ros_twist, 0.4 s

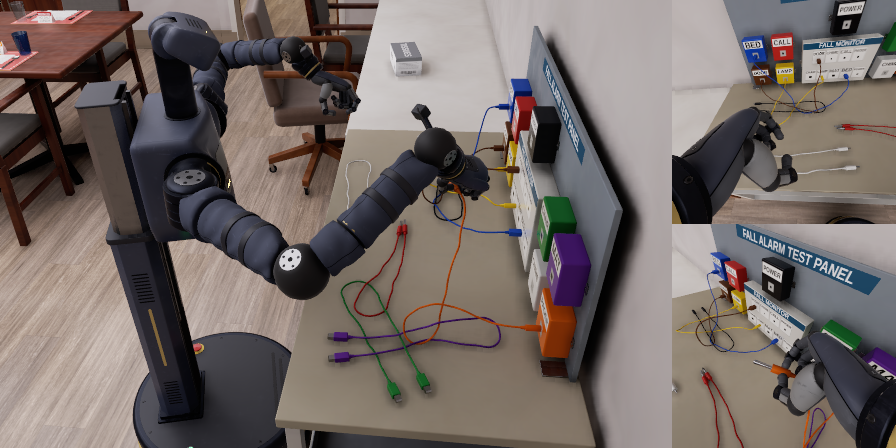R 601 -268 276, -9 45 -89, 98 19 0, 2, tips 18 34 106, 19 57 108, 6 45 63, -10 43 56, -22 41 51. L 438 246 223, 3 -50 -87, -100 -7 1, 14, tips 17 -26 107, 18 -68 108, 6 -44 74, -10 -40 66, -21 -39 59. Base. Camera 239 -1293 941, 9 82 -57, 99 -14 -4

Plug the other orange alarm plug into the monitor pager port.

right_twist: {linear: {x: 0.003, y: 0.002, z: 0.001}, angular: {x: 0.00, y: 0.00, z: 0.00}}
right_gripper: {position: 0.000}
right_thumb: {thumb_x: 0.000, thumb_y: 0.000, thumb_z: 0.000}
right_index: {index_x: 0.000, index_y: 0.000, index_z: 0.000}
right_middle: {middle_x: 0.000, middle_y: 0.000, middle_z: 0.000}
right_ring: {ring_x: 0.000, ring_y: 0.000, ring_z: 0.000}
right_little: {little_x: 0.000, little_y: 0.000, little_z: 0.000}
left_twist: {linear: {x: 0.000, y: 0.002, z: 0.001}, angular: {x: 0.00, y: 0.00, z: 0.00}}
left_gripper: {position: 0.015}
left_thumb: {thumb_x: 0.000, thumb_y: 0.000, thumb_z: 0.000}
left_index: {index_x: 0.000, index_y: 0.000, index_z: 0.000}
left_middle: {middle_x: 0.000, middle_y: 0.000, middle_z: 0.000}
left_ring: {ring_x: 0.000, ring_y: 0.000, ring_z: 0.000}
left_little: {little_x: 0.000, little_y: 0.000, little_z: 0.000}
cmd_vel: {linear: {x: 0.000, y: 0.000}, angular: {z: 0.250}}
